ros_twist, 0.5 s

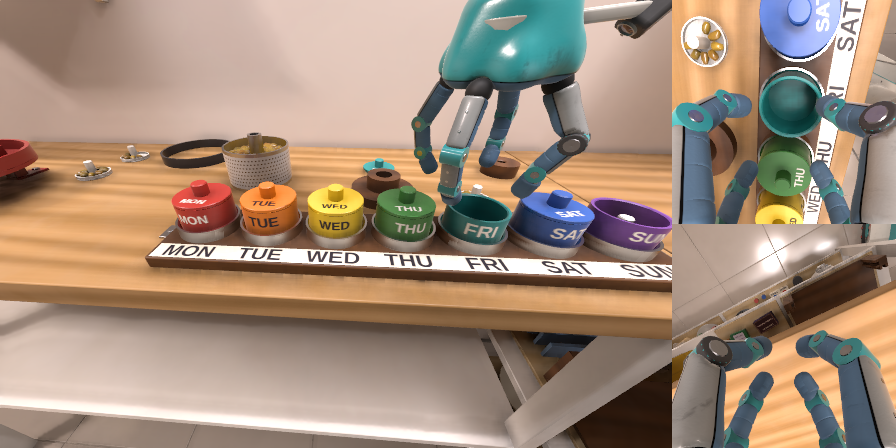R 283 -681 132, 0 1 -100, 79 62 1, 29, tips 0 -22 123, 21 0 123, 0 21 123, -21 0 123. L 404 5 85, 12 -7 -99, -35 -93 2, 67, tips 0 40 123, 40 0 123, 0 -40 123, -40 0 123. Base. Head 24 34. Camera 158 36 172, 76 33 -56, 40 -92 0

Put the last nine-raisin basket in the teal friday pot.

right_twist: {linear: {x: 0.000, y: 0.000, z: 0.000}, angular: {x: 0.00, y: 0.00, z: 0.00}}
right_gripper: {position: 0.029}
right_thumb: {thumb_x: 0.000, thumb_y: 0.000, thumb_z: 0.000}
right_index: {index_x: 0.000, index_y: 0.000, index_z: 0.000}
right_middle: {middle_x: 0.000, middle_y: 0.000, middle_z: 0.000}
right_ring: {ring_x: 0.000, ring_y: 0.000, ring_z: 0.000}
left_twist: {linear: {x: -0.004, y: 0.023, z: 0.018}, angular: {x: -0.02, y: -0.01, z: -0.02}}
left_gripper: {position: 0.055}
left_thumb: {thumb_x: 0.000, thumb_y: -0.018, thumb_z: 0.000}
left_index: {index_x: -0.019, index_y: 0.000, index_z: 0.000}
left_middle: {middle_x: 0.000, middle_y: 0.019, middle_z: 0.000}
left_ring: {ring_x: 0.018, ring_y: 0.000, ring_z: 0.000}
cmd_vel: {linear: {x: 0.000, y: 0.000}, angular: {z: 0.000}}
head: {pan: 0.00, tilt: 0.00}
